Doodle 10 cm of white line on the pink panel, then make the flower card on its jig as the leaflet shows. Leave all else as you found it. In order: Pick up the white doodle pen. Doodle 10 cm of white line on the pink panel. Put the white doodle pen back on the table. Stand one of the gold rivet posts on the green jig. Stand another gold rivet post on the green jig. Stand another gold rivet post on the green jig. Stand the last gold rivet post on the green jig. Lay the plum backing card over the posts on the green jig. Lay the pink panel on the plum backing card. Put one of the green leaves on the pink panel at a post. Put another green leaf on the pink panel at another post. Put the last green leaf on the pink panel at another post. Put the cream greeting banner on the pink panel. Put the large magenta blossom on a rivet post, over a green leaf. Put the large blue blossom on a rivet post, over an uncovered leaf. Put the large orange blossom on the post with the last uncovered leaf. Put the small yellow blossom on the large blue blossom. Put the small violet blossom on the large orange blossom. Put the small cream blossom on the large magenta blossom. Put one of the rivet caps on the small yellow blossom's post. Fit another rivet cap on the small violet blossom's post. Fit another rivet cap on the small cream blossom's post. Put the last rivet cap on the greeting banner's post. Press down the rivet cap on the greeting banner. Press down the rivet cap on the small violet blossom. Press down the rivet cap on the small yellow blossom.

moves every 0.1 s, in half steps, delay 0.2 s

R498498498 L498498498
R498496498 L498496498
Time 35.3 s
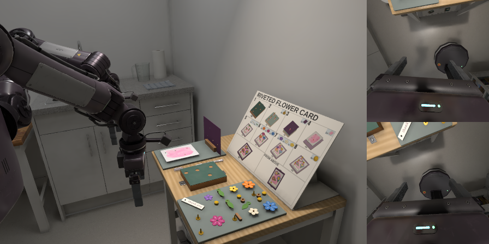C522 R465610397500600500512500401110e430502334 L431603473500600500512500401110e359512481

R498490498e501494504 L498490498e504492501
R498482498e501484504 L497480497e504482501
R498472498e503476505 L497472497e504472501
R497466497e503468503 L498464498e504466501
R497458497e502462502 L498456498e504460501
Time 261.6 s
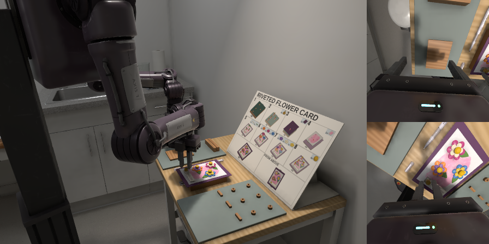C522 R496629456500600500590500457021e472562377 L487623509500600500534500406110e412550506

hold
hold
hold
R498504498
R498510498
R499510496
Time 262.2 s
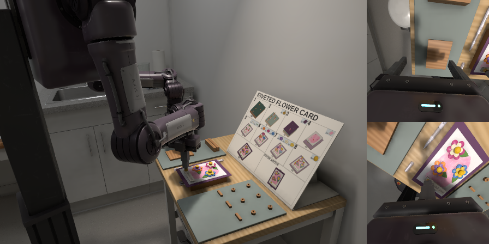C522 R496629456500600500590500457000e472562377 L487623509500600500534500406110e412550506

R499508496
R497512493
R497516493
R497520493
R496520491
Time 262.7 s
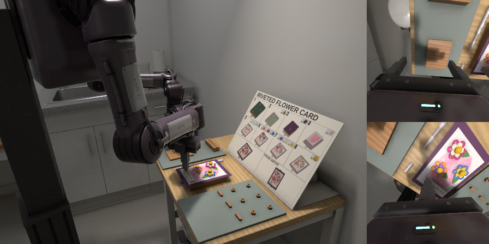C522 R496631456501600500590500457000e473561376 L487623509500600500534500406110e412550506

R496522491
hold
hold
R497500493
R502482498
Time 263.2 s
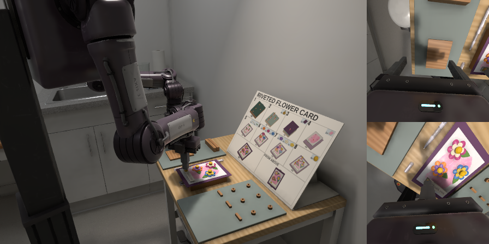C522 R496631456501600501590500457000e474561376 L487623508500600500534500406110e412550506

R530478511
R553484518
R549500517
R532514512
R516516502
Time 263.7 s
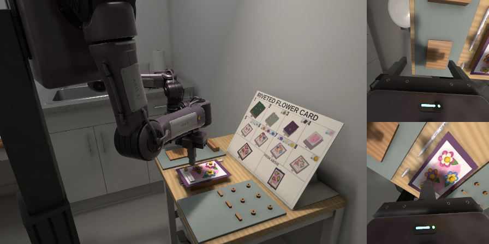C522 R504628459500600500590500457000e472562381 L487623509500600500534500406110e412550506

R503512497
R497510495
R495512495
R494516492
R494520492
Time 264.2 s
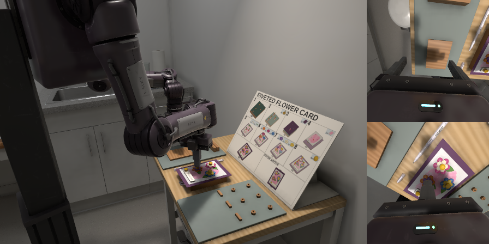C522 R507631460501600500590500457000e478561382 L487623508500600500534500406110e412550506

hold
hold
R495502495
R499486494
R519480482
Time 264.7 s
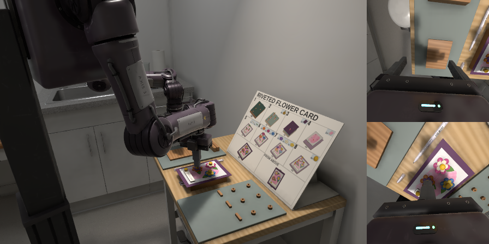C522 R507631459501600500590499457000e478561382 L487623508500600500534500406110e412550506

R540480468
R546490461
R543500463
R530510476e529496490
R512518491
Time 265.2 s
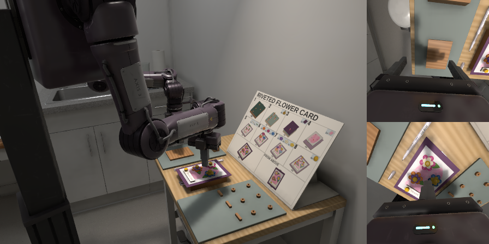C522 R516627453500600500590500457000e475562382 L487623509500600500534500406110e412550506

R501516494
R497510495
R495510495
R495514495
R495518493
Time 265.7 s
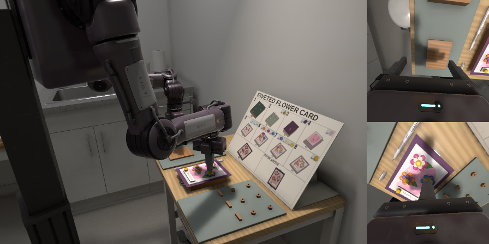C522 R519630450500600500590500457000e480561379 L487623509500600500534500406110e412550506

R494520492
R494520492
hold
hold
hold
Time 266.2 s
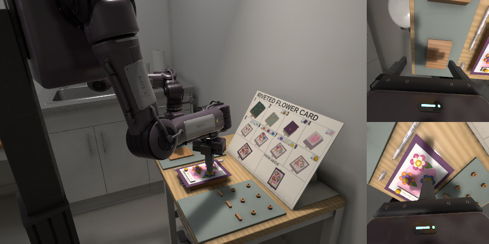C522 R519631450501600501590499457000e481560378 L487623509500600500534500406110e412550506

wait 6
R493502494
R494482490
R497458477
R502444455500500498540e423508523
R504464427e418504502
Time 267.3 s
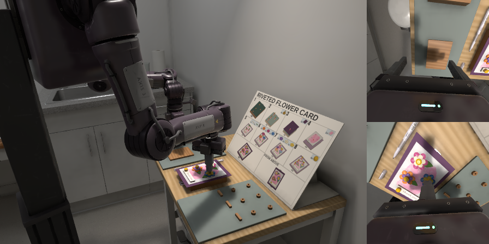C522 R518629450500600500590500457000e478561379 L487623509500600500534500406110e412550506

R507486407e433500478
R513496400e447494471
R515498401e454494479
R513496407e459494491
R511496414e464492496
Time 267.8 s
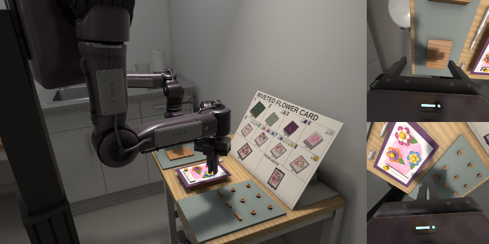C522 R520621430501600500590500457013e458562378 L487623509500600500534500406110e412550506

R507496434e475494500
R504498456e489496504
R501500478e498496500
hold
R498498498
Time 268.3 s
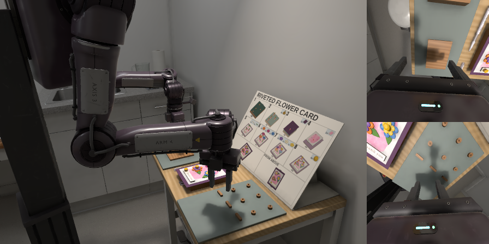C522 R523621409501600501590500457040e448561377 L487623508500600500534500406110e412550506

hold
hold
hold
hold
hold
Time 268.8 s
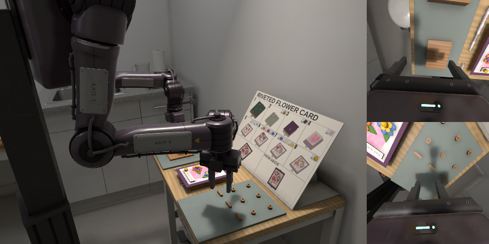C522 R523620408501600500590499457040e448561376 L487623509500600500534500406110e412550506

hold
hold
hold
hold
hold
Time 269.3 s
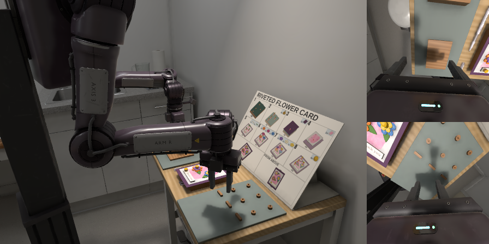C522 R523621409501600500590499457040e448561376 L487623509500600500534500406110e412550506

done
